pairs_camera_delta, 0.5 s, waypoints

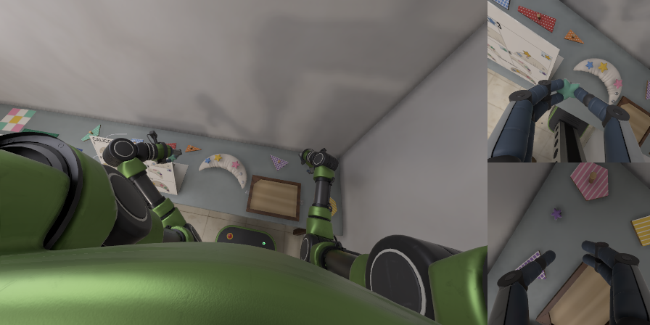R 339 14 949, 20 31 93, 52 77 -37, 40, tips 0 -29 145, 12 28 147, -12 28 147. L -309 -23 756, -1 11 99, 96 -29 5, 14, tips 0 16 145, 12 -15 146, -12 -14 146. Base. Head 11 64. Camera 985, 0 -44 -90

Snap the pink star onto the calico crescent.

R: position x=+48 y=-23 z=+74 rotation rx=-2.2 ry=+8.5 rz=+30.9 grip=-1 thumb thumb_x=+0 thumb_y=+0 thumb_z=+0 index index_x=+0 index_y=+0 index_z=+0 middle middle_x=+0 middle_y=+1 middle_z=+0 | L: position x=+71 y=+12 z=+22 rotation rx=-13.9 ry=-3.1 rz=+0.5 grip=-14 thumb thumb_x=+0 thumb_y=-13 thumb_z=-5 index index_x=+0 index_y=+11 index_z=-4 middle middle_x=+0 middle_y=+12 middle_z=-5 | base forward=+0 left=+0 turn_left=+0.0
